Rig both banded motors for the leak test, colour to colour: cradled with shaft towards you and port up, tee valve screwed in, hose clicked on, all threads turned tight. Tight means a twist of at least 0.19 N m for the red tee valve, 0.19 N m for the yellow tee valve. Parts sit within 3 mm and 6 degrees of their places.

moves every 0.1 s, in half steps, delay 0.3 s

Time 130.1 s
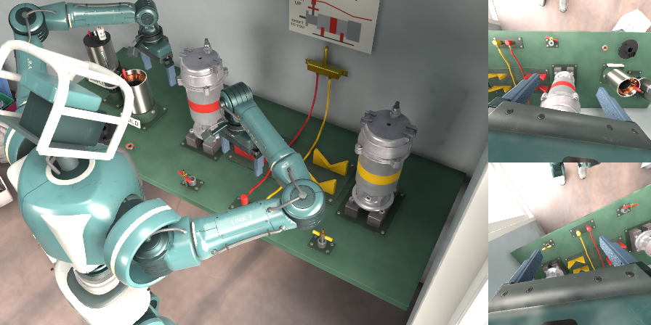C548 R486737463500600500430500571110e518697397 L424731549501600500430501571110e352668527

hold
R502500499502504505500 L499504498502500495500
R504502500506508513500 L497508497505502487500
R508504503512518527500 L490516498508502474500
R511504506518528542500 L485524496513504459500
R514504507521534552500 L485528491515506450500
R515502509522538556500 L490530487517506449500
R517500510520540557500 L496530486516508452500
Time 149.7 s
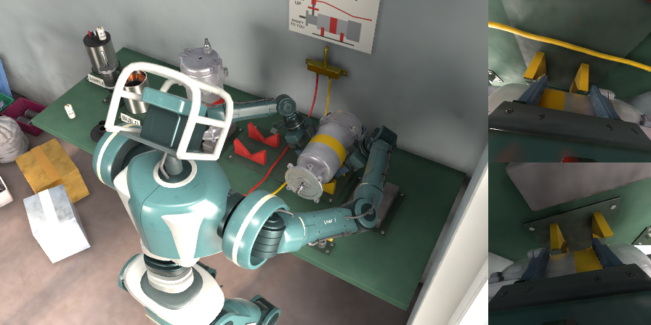C548 R566813521454585526446496416082e559768437 L544813534545584469554503584081e446762532

R473488527515500500500 L534486472500496491500
R471488528 L532486473501496493500
R468486527 L528482470
R466482526 L527480471
R467486525 L528482468
R467490525 L528486468
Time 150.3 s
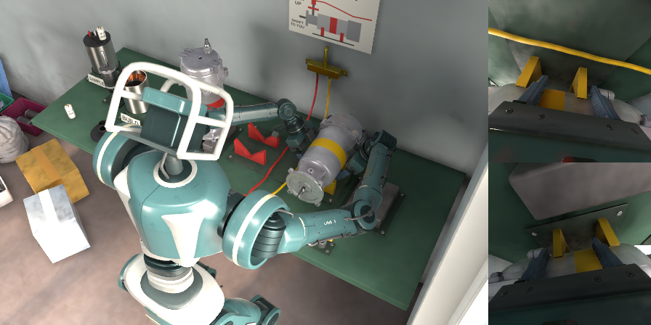C548 R567817521455585528446499416082e558770437 L546817534546584471554500584081e447764530

hold
hold
R476490519 L517490475
R486490513 L508492479
R492490508 L498496486
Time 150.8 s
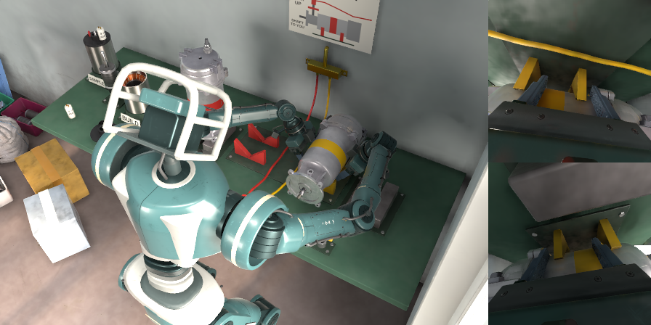C548 R567818521455585529446501416082e558770437 L546818534547583471554498584081e447764529

R499488503 L492498491
R501488502 L491498495
hold
L496500500500500500500
L498500501
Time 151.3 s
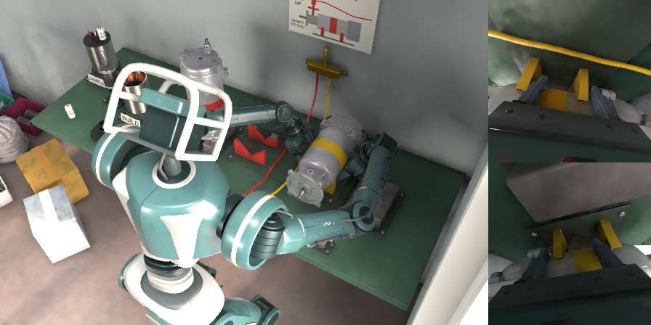C548 R567817521454583531446501416082e558770437 L545818533549582471553498585082e445765530

hold
R499492503
hold
hold
hold
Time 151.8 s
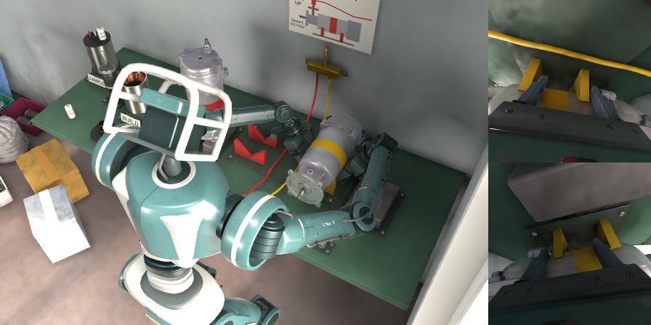C548 R567817521454583531446501416082e558770437 L545818533549582471553498585082e445766531

L498498501
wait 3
R501496502504498500500 L498500501
R504498498 L495500502501500502500
R508494492500498496500 L489494505502502505500
R512486484496498491500 L486484508504502509500
R518472477490500482500 L478468510511500519500
R523454473485502471500 L471456508516500526500e504450518
R519438474484500468500e527460482 L462462497513500520500e486460523
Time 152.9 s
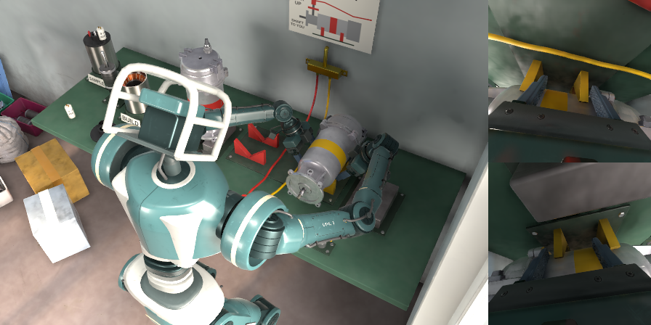C548 R567817521454583532446502416082e558770436 L544818534548583471553499585082e444765531

R514430477486500469500 L452482484508502509500
R503426481496498476500 L440508472499504487500
R492428486506496484500 L432524460489506465500
R477430497515496489500 L421522460491510449500
R459432507519494489500 L412506464496512436500
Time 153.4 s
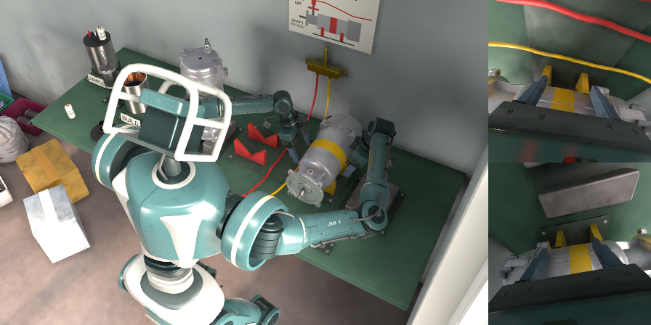C548 R572803514477595521447506415082e564762431 L534810534533592481554498584082e440757537

R444440518523494488500 L409482477505514432500
R433450527526496489500 L406464491516516432500
R430466530524496490500 L416458502524512439500
R435478531520496491500 L430458511526506449500
R439484531520498491500 L437458515526504456500e406502454
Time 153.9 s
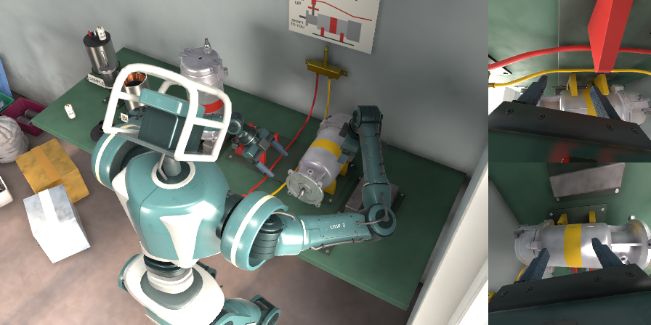C548 R566785514488594531452522415082e567759425 L514813525566570473555478580082e397771541

R440488533521498493500 L438460518527500462500e415510445
R443490529519498494500 L443464519529498467500
R443494529518498492500 L445464520530498469500
R441494530520500491500 L442464523530494469500
R436494533522500490500 L439464525533490470500
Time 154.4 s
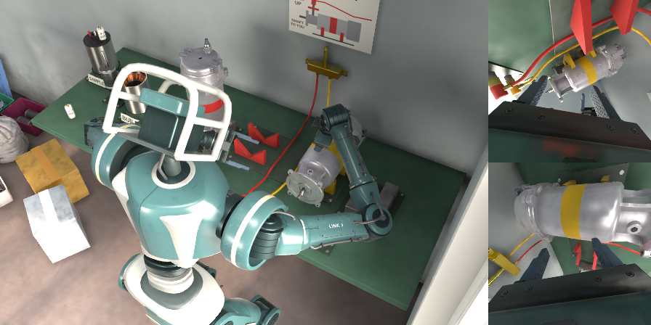C548 R546777523496585552458546422082e566762428 L491800528593532481536433565082e365772529

R434496533522500490500 L435464526536490471500
R423500543526500489500 L424462535543484473500
R410500548531500486500 L409458546549476472500e490566358
R398498551536500482500 L398462556551468476500e524584341
R398500551538502481500 L396472561547464482500e558584357
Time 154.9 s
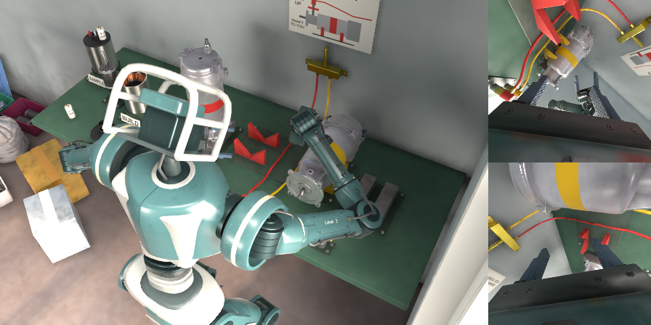C548 R529776532503573568464564432082e561767435 L474790534599508494510409541082e350779507

R396500552540504481500 L399480568539460489500e578574389
R398498551540506481500 L404484575531456497500e595566423
R396496548541508478500 L418486586519454503500e587552464
R396494546542508475500 L431488598505452507500e543524503
R404492540538508477500 L453486603491456510500
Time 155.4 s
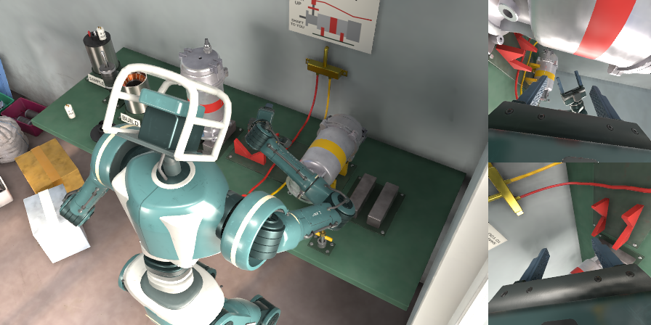C548 R501776546514546588476588458082e545776449 L446780550596486523487401496082e358798471

R412492534535510480500e412502543 L476480604480460509500
R434492524526508484500 L493478584478470505500
R459492516517504488500 L501480556484480503500
R479496507508502494500 L504488529489490500500
R495500502 L504496509496496500500
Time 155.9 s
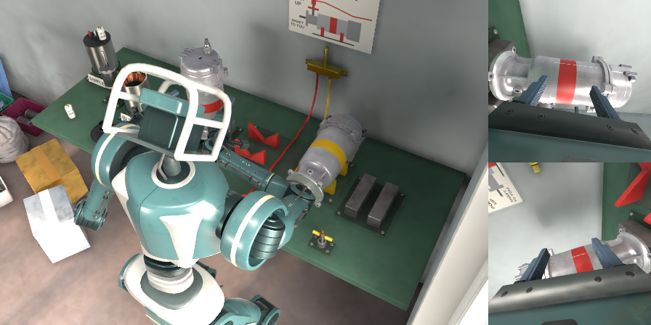C548 R476775557526511596493599491082e520781463 L430776573582492557497401489082e362801475

hold
hold
hold
hold
L501502502
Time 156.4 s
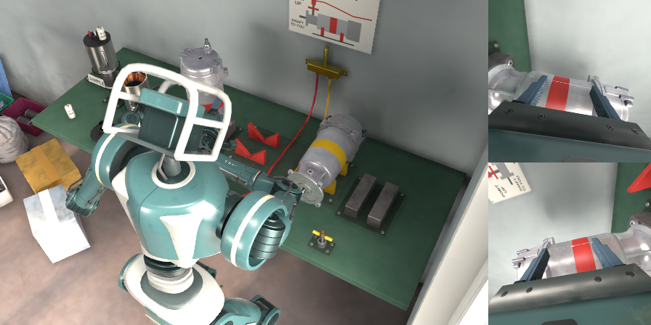C548 R468774560530498595500600502082e514781466 L430773584574500567500400500082e357797483

R503500501
L502502499
hold
hold
R503500512 L507500510500504500500
R509502525500498500500 L518498521500508500500
